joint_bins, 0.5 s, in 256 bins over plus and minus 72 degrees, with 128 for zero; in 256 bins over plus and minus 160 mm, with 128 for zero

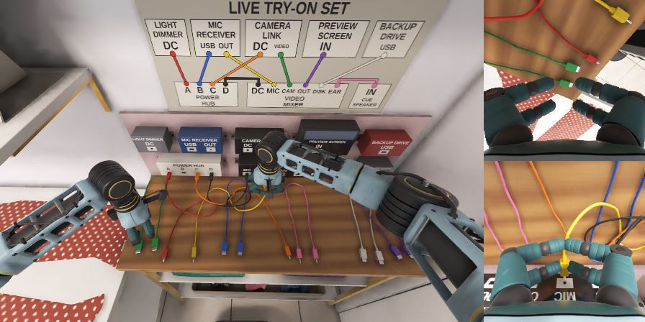R joints 62 19 -80 73 62 -80 -36, 526 -77 68, 6 0 -100, 1 100 0, 0, tips 19 -5 109, 19 6 108, -19 11 108, -19 -12 108. L joints 17 56 -33 117 54 -96 69, 386 280 94, -2 3 -100, -89 -46 0, 24, tips 19 20 109, 19 -20 109, -19 -20 109, -19 20 109. Torso joints 833. Base. Head 0 49. Camera 132 1 671, 66 0 -75, 0 -100 0

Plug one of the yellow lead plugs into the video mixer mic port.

129 125 129 122 129 128 125 0 128 128 128 128 128 128 128 128 128 128 128 128 128 128 128 128 128 128 128 55 128 128 128 128 128 128 128 128 128 128 128 128 128 128 128 128 128 128
